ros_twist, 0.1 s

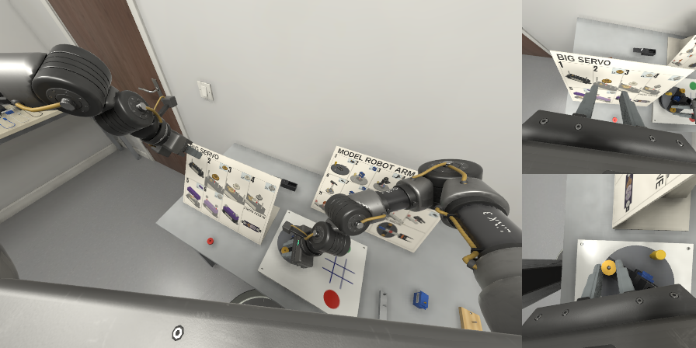R 319 -65 93, 9 42 -90, 99 -15 3, 24. L 508 255 355, 43 -25 -87, -50 -87 0, 40. Base. Head 5 50. Camera 127 7 726, 64 6 -77, 9 -100 0

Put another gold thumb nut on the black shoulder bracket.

right_twist: {linear: {x: -0.001, y: 0.005, z: 0.005}, angular: {x: 0.00, y: 0.00, z: 0.00}}
right_gripper: {position: 0.000}
left_twist: {linear: {x: 0.000, y: 0.000, z: 0.000}, angular: {x: 0.00, y: 0.00, z: 0.00}}
left_gripper: {position: 0.040}
cmd_vel: {linear: {x: 0.000, y: 0.000}, angular: {z: 0.00}}
head: {pan: 0.00, tilt: 0.00}
